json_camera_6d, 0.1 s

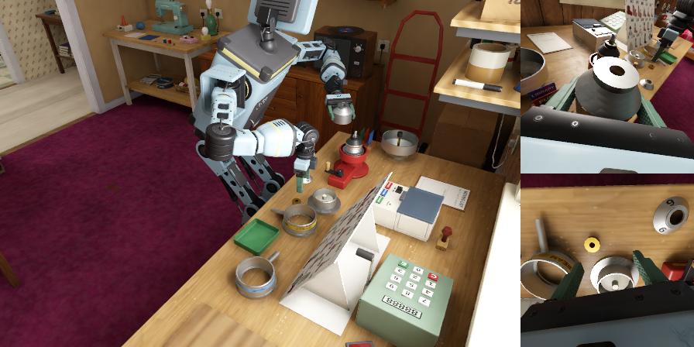R 163 34 1395, 3 82 58, 38 -54 75, 83. L 371 -257 1657, 9 82 -57, -100 7 -6, 85. Base. Camera 1687, -3 -81 -58
{"right": {"position": [0.163, 0.034, 1.395], "rotation": [-0.926, -0.198, 0.322, 0.377, -0.542, 0.751], "gripper": 0.083}, "left": {"position": [0.371, -0.257, 1.657], "rotation": [0.007, -0.575, -0.818, -0.996, 0.069, -0.057], "gripper": 0.085}, "base": [0.000, 0.000, 0.000]}

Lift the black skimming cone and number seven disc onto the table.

{"right": {"position": [0.191, -0.008, 1.396], "rotation": [-0.894, -0.245, 0.376, 0.448, -0.530, 0.720], "gripper": 0.083}, "left": {"position": [0.371, -0.257, 1.657], "rotation": [0.007, -0.575, -0.818, -0.996, 0.069, -0.057], "gripper": 0.070}, "base": [0.000, 0.000, 0.000]}
